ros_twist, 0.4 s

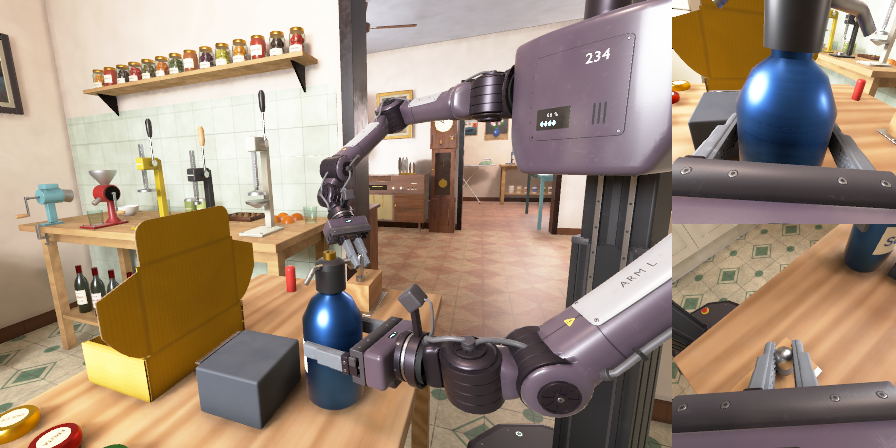R 415 -304 879, 2 70 -71, 100 -3 0, 16. L 614 -65 858, 42 -91 -8, -91 -42 0, 90. Base. Camera 824 367 1126, -45 -87 -19, -89 46 -4

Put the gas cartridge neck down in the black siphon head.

right_twist: {linear: {x: 0.110, y: 0.094, z: 0.159}, angular: {x: -0.10, y: 0.00, z: 0.02}}
right_gripper: {position: 0.000}
left_twist: {linear: {x: 0.000, y: -0.001, z: 0.000}, angular: {x: 0.00, y: 0.00, z: 0.00}}
left_gripper: {position: 0.080}
cmd_vel: {linear: {x: 0.000, y: 0.000}, angular: {z: 0.000}}
